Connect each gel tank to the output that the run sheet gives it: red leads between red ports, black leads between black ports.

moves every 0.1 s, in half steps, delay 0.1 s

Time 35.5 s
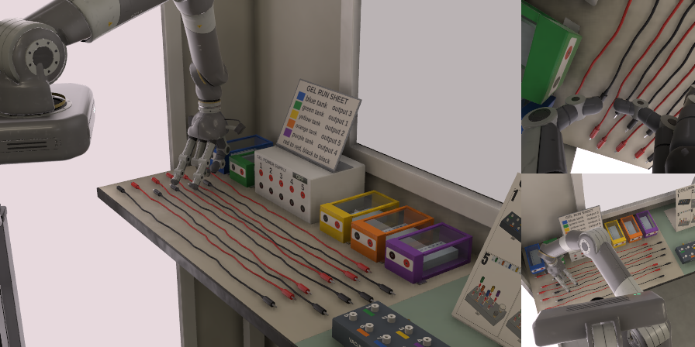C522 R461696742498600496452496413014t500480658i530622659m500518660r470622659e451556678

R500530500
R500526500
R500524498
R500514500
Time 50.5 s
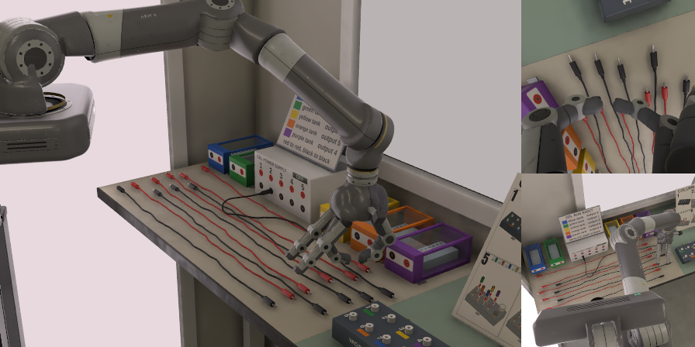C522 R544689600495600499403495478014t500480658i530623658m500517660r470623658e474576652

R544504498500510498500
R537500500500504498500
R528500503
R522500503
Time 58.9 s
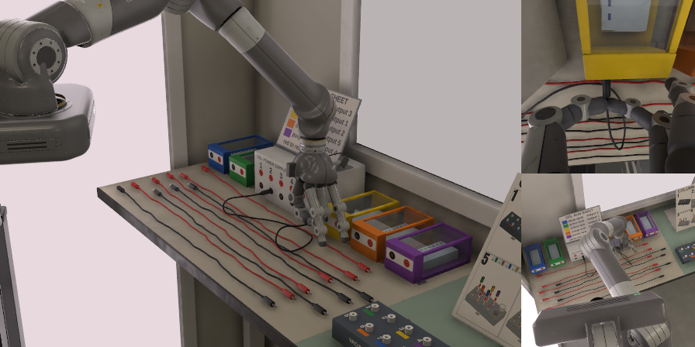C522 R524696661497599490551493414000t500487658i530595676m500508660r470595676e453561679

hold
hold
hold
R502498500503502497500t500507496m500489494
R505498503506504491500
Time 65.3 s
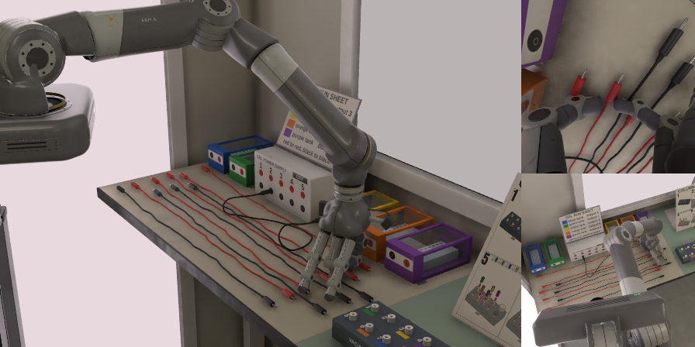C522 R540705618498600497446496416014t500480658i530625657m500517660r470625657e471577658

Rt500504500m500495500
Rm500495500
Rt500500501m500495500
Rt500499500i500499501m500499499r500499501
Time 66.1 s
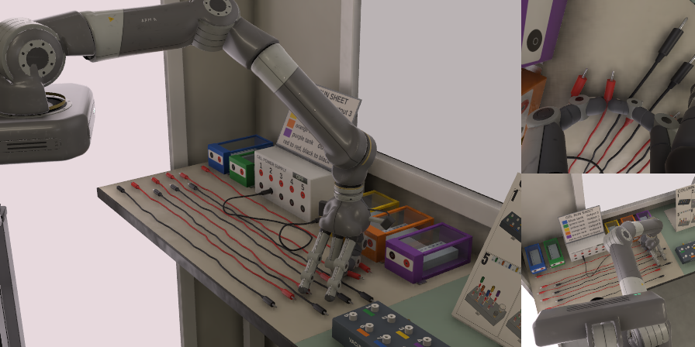C522 R540705618498600497446496416001t500485657i530621660m500509659r470622659e471577658

R502460500t500503499i500494505
R500464500t500503499i500493505m500496498r500493505
R500478500t500504499i500493505m500495498r500492505
Rt500504498i500495503m500494497r500492505
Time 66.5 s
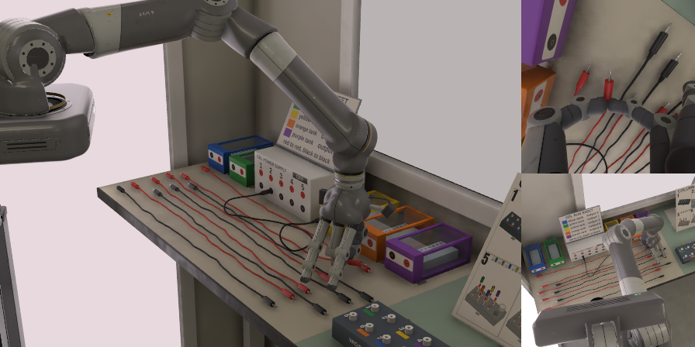C522 R540697618498600497446496416000t500487657i530614665m500509659r470614665e470572659

Rt500504498i500494504m500493497r500492505
R500500500t500505498i500494504m500491496r500492505
R498496500t500505497i500493504r500492505
R497478503502492500500t500506497m500491495r500493504
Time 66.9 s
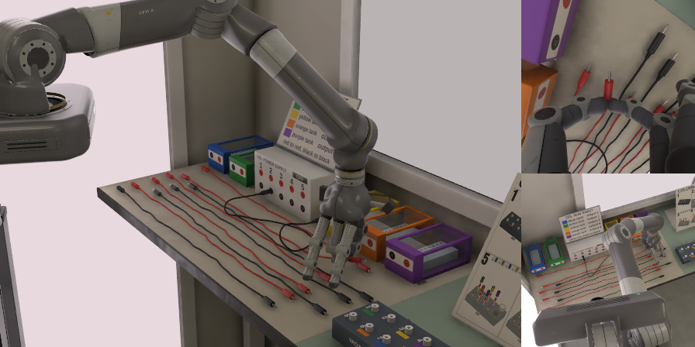C522 R540696618498600496446496416000t500487657i530607670m500509660r470605671e470571659

R496454509504480501500i500496502r500495502
R489424520505466503500i500495502r500497501e482438508
R478408532505456503500i500495502r500497501e473420510
R466412549507452504500e464412512
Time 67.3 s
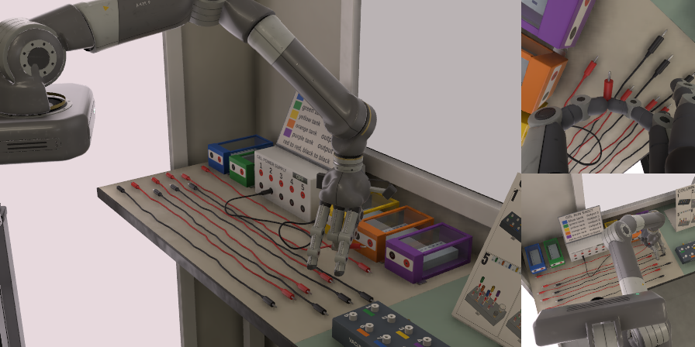C522 R539687620497600499459498409000t500487658i530601674m500508660r470597675e468562660

R455432568507450506500i500496502r500498501
R453474577506450508500
R456518582506450510500
R468560575504448509500
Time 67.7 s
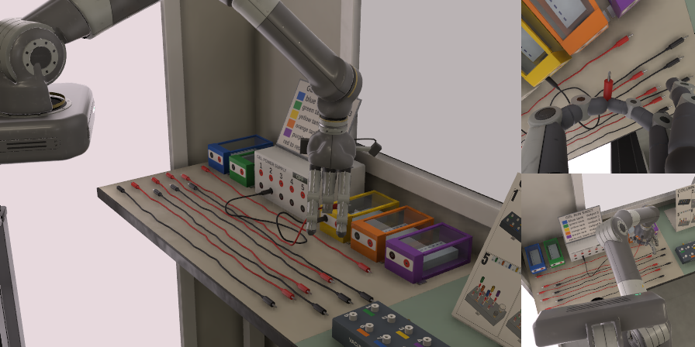C522 R531672631496600502491501400000t500487658i530596676m500508660r470595676e460546664

R481586563504448509500
R491586547504450509500
R501568529504454507500
R508548516505464505500
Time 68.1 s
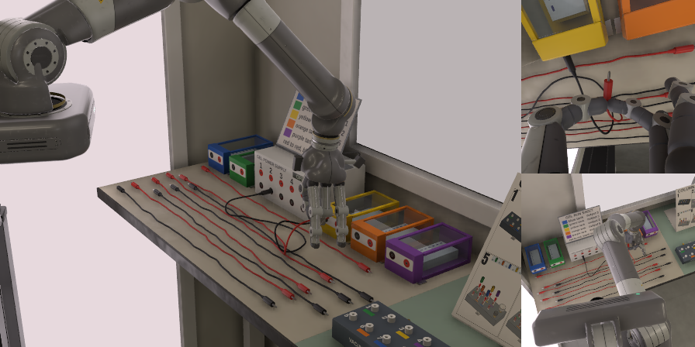C522 R525689648487599501534506406000t500487658i530595676m500508660r470595676e462555666

R510530511503476503500
R507514506502488500500
hold
hold
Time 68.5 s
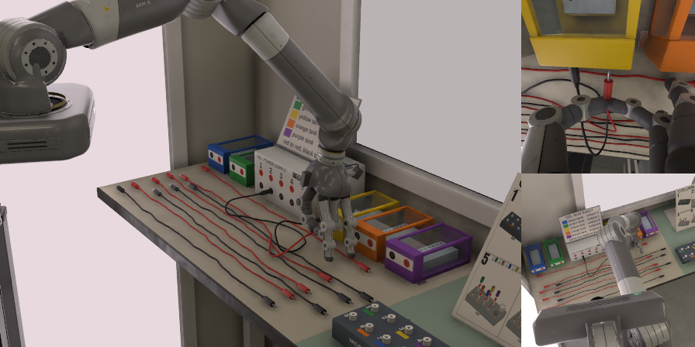C522 R526696651483599500553509415000t500487658i530595676m500508660r470595676e466562664

hold
R500500500
hold
hold
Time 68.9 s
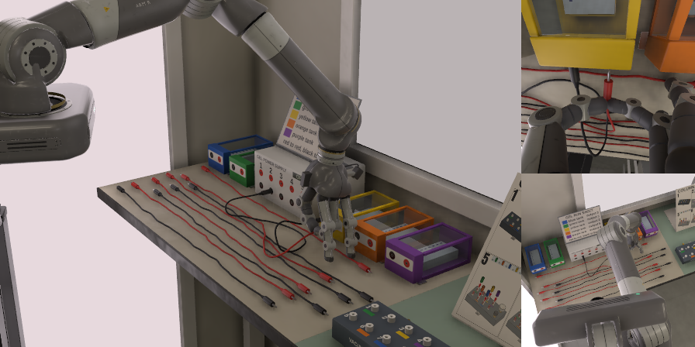C522 R526696650484599500552509415000t500487658i530595676m500508660r470595676e466562664

R505500503
R509498506
R511498507
R511500507
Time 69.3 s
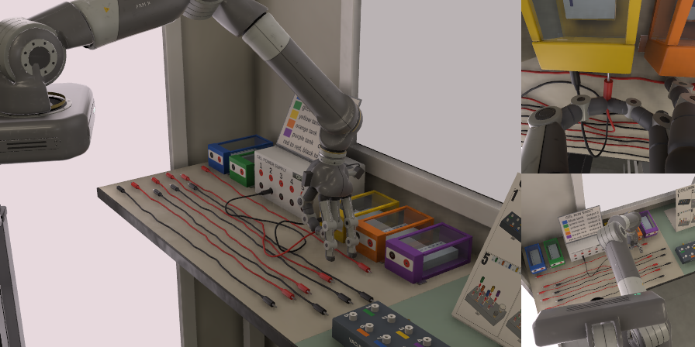C522 R527696651484599500552509415000t500487658i530595676m500508660r470595676e466562664

R509500506500500498500
R507500504501502494500
R506498501504504493500
R504496499504504493500
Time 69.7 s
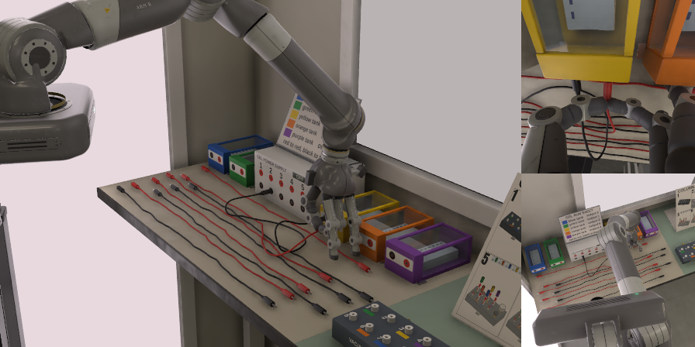C522 R530696652486599501552508415000t500487658i530595676m500508660r470595676e466563664

R504496499503502497500
hold
R502500500
hold
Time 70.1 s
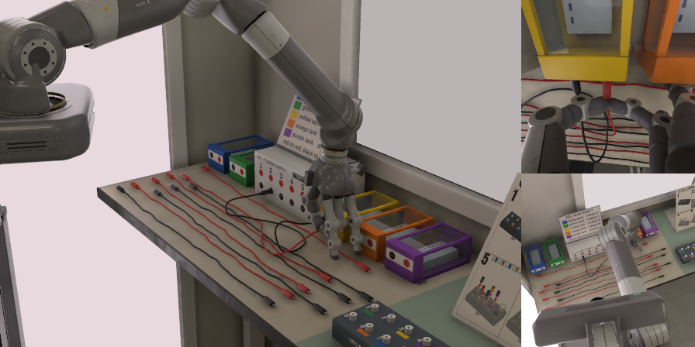C522 R530696652488599503551509414000t500487658i530595676m500508660r470595676e466561663

hold
hold
hold
hold
R500500500500500498500t500507496m500490494
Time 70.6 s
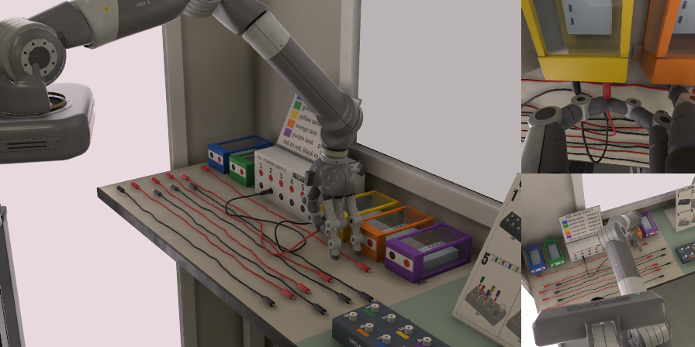C522 R530696653488599503551509414000t500487658i530595676m500508660r470595676e466561663

R504498501504504493500m500489494
R507498504507506487500
R509496506507506489500
R510496509504504493500e495492503
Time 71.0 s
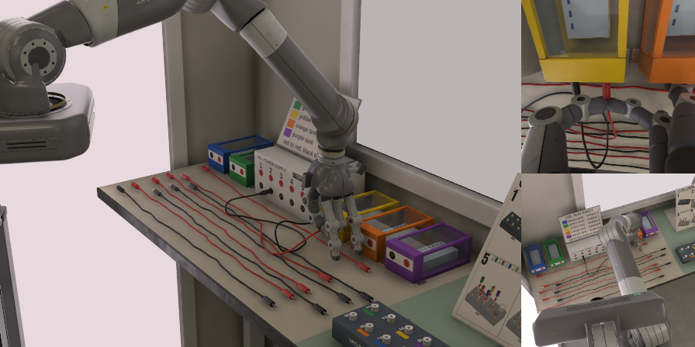C522 R531696653494600506549509413000t500487658i530595676m500508660r470595676e466559663

R512496511503502495500e495498505
R513496513
R513496513
R515494514
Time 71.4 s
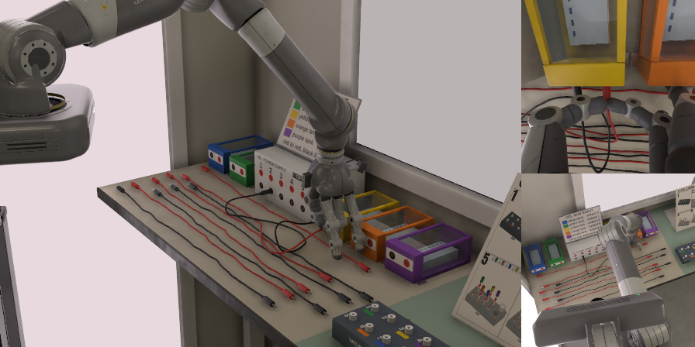C522 R532696654497600508548509413000t500487659i530595676m500508660r470595676e465558663

R519494517
hold
R515494514
R510496511
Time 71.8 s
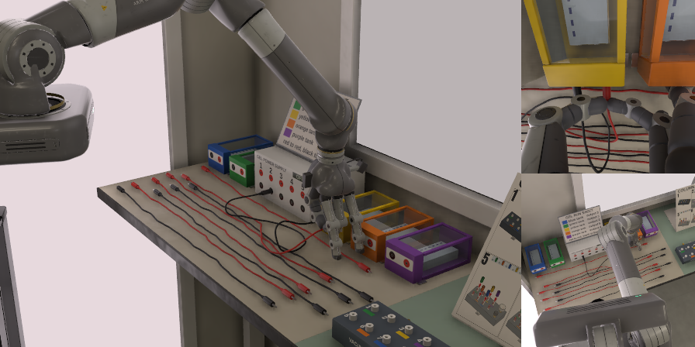C522 R532696654496600508548509412000t500487659i530595676m500508660r470595676e465559663

R506496508t500508495m500488493
R503496505
R501498502
R502498500
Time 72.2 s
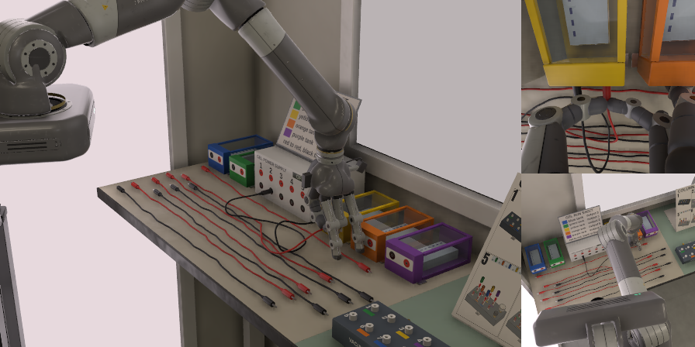C522 R532696654497600508548509413000t500487659i530595676m500508660r470595676e465558663

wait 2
Ri500502499m500489493r500501499
R500498500t500503497i500512494m500496496r500511494
Rt500496499i500521487m500505499r500523486
R498498500t500493500i500522486m500509500r500522487
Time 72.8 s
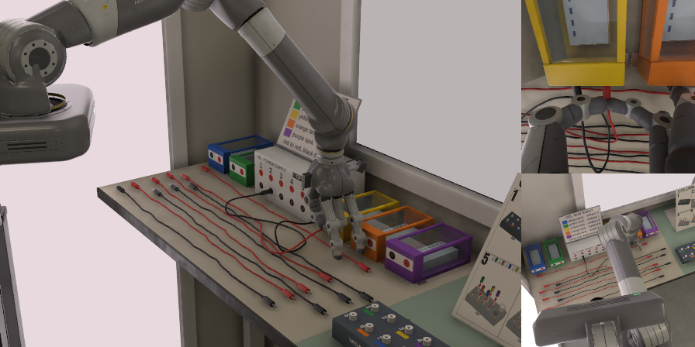C522 R532696654497600508548509413000t500487658i530601674m500509660r470600674e465558663

Rt500493500i500518487m500510501r500516489
R497500497t500495500i500511492m500507501r500511492
Ri500507494m500503500r500507494
R497496497r500505496
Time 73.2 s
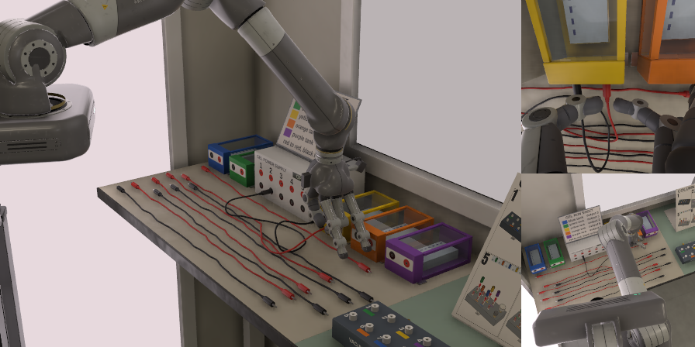C522 R532695653497600508548509413015t500480658i530622659m500518660r470622659e465557663

R498482500i500502498
R497466497500498500500r500503497
R491462488500490500500m500499500r500501498
R482464473498476500500
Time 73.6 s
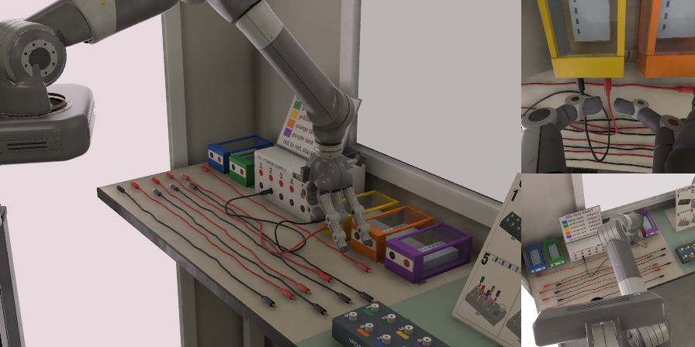C522 R531690653497600509549509413015t500480658i530624657m500518660r470624658e464554663

R471460450496456499500r500503497
R463452430497440497500
R461448413497430497500r500505496
R464448401495428497500r500505496
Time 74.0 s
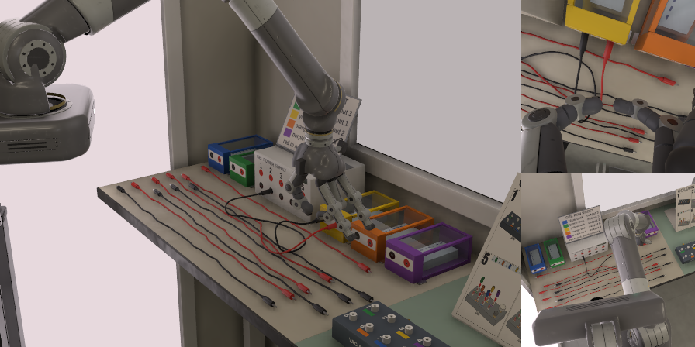C522 R524681640497600505578505437015t500479658i530624657m500517660r470622659e462541656

R474454393495428497500r500503497
R481460389497428497500r500500499e500448422
R493472383499428498500r500501499e508464414
R505488384499428496500r500503497
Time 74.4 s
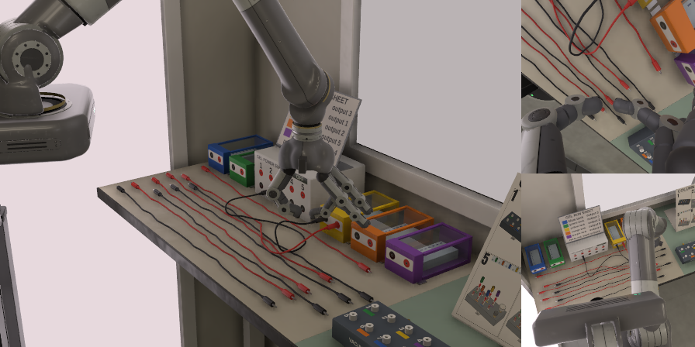C522 R519672620499600501598501481015t500479658i530624657m500517660r470623658e461526640

R526510399499430496500r500503497
R542532419499430496500r500503497
R553552451501440496500r500504497
R557560476501454496500
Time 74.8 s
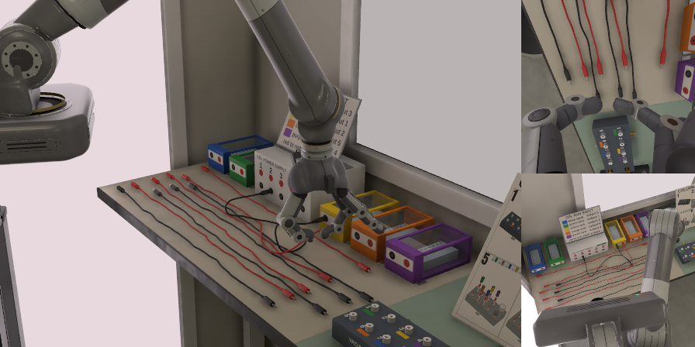C522 R525675596502600502591497541015t500479658i530624657m500517660r470622660e466527619

R549550493501474496500r500503497
R532534503500490498500r500501499
R515516506499498498500
hold
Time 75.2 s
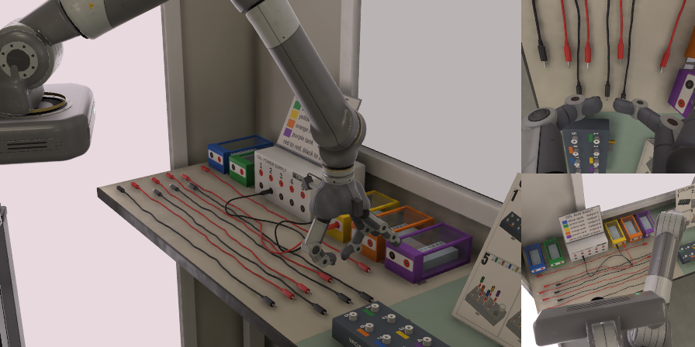C522 R535685595503600503583496556015t500479658i530624657m500517660r470625656e474538612

hold
hold
R500516500
R500532500
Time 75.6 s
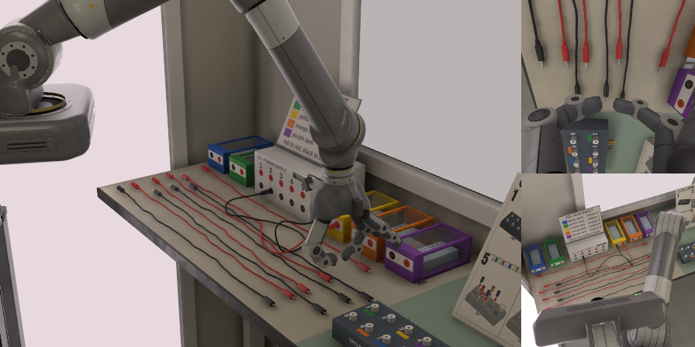C522 R535685595504600502583496556015t500479658i530624657m500517660r470625656e474538613

R500544502
R500546502
R500544500
R500538500
